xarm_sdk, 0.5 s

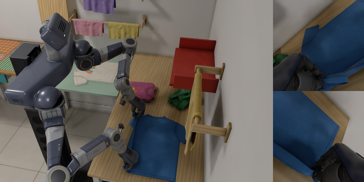R 412 -197 845, -23 0 -97, 97 0 -23, 0, tips 14 40 124, 22 50 125, 3 49 125, -12 47 121, -27 49 110. L 409 95 899, -16 1 -99, -99 0 16, 0, tips 14 -39 126, 22 -51 126, 4 -51 125, -13 -47 122, -28 -49 110. Base. Camera 591 -945 1982, -13 75 -64, 99 17 0
right.set_servo_cartesian([411.8, -197.2, 845.1, -166.6, -0.1, 89.9])
right.set_gripper_position(0)
right.move_thumb(14.2, 40.1, 124.4)
right.move_index(21.9, 49.6, 125.5)
right.move_middle(3.5, 49.2, 125.3)
right.move_ring(-12.5, 47.0, 121.2)
right.move_little(-27.2, 49.4, 109.6)
left.set_servo_cartesian([409.4, 94.7, 899.2, 171.1, 0.4, -90.0])
left.set_gripper_position(0)
left.move_thumb(14.5, -39.2, 125.6)
left.move_index(22.2, -51.3, 126.0)
left.move_middle(4.0, -50.8, 125.4)
left.move_ring(-12.5, -47.2, 122.0)
left.move_little(-28.0, -48.6, 109.7)
base.move(0.0, 0.0, 0.0)

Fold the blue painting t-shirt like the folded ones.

right.set_servo_cartesian([429.3, -197.2, 847.2, -160.0, 0.1, 90.1])
right.move_thumb(19.4, 73.5, 107.2)
right.move_index(18.4, 29.2, 115.4)
right.move_middle(4.9, 40.4, 120.7)
right.move_ring(-12.5, 47.3, 121.6)
right.move_little(-27.1, 49.4, 109.6)
left.set_servo_cartesian([470.2, 92.6, 894.8, 166.7, -0.2, -90.0])
left.move_thumb(19.4, -77.4, 106.0)
left.move_index(18.5, -30.3, 116.2)
left.move_middle(4.9, -41.4, 120.0)
left.move_ring(-12.5, -47.6, 121.9)
left.move_little(-27.9, -48.6, 109.7)
